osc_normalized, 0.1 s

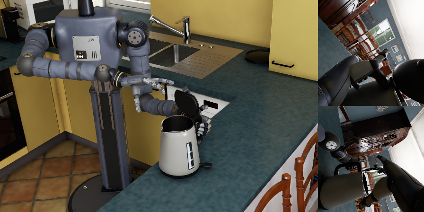R 480 339 236, 55 52 -65, -26 85 46, 96, tips 15 -12 123, 27 144 96, 4 153 102, -13 107 122, -28 104 102. L 535 521 146, 99 -11 10, -12 -99 8, 0, tips 95 -63 79, 20 -34 74, 7 -34 71, -9 -31 66, -10 -22 77. Camera 1983 594 1040, -87 -13 -48, -12 99 -6

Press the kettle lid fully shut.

[0.051, 0.044, -0.016, 0.000, 0.000, 0.000, -1.00, 0.000, 0.000, 0.000, 0.000, 0.000, 0.000, 0.000, 0.000, 0.000, 0.000, 0.000, 0.000, 0.000, 0.000, 0.000, 0.000, 0.000, 0.000, 0.000, 0.000, 0.000, 1.00, 0.000, 0.000, 0.000, 0.000, 0.000, 0.000, 0.000, 0.000, 0.000, 0.000, 0.000, 0.000, 0.000, 0.000, 0.000]
